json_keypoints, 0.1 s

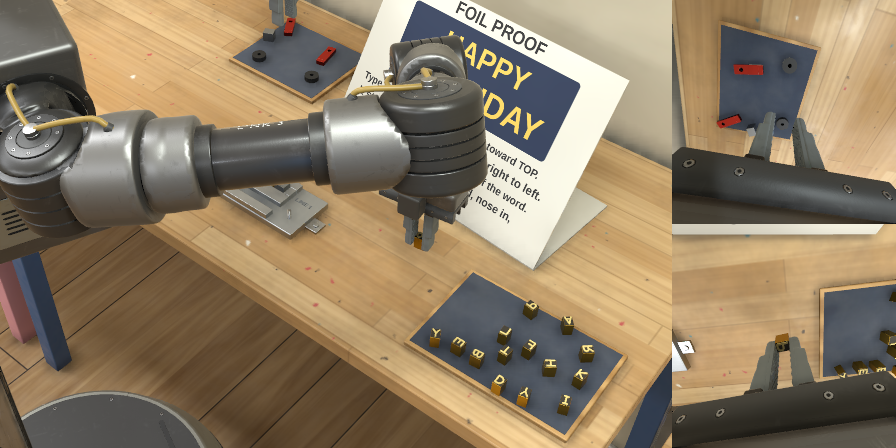R 526 -248 79, 1 0 -100, 52 -85 1, 15. L 563 280 123, 0 0 -100, -91 -41 0, 23. Base. Camera -10 -1035 1055, 32 63 -71, 89 -45 1
{"right": {"points": [524.7, -247.5, 198.7, 516.7, -233.2, 78.6, 534.8, -263.0, 78.9]}, "left": {"points": [563.4, 280.2, 242.9, 543.3, 271.6, 123.0, 582.5, 289.1, 122.9]}, "base": [0.0, 0.0, 0.000]}

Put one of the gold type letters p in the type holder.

{"right": {"points": [496.6, -181.5, 202.2, 495.1, -171.8, 82.2, 498.0, -191.6, 82.2]}, "left": {"points": [563.0, 280.4, 243.2, 543.0, 271.8, 123.3, 582.2, 289.3, 123.2]}}
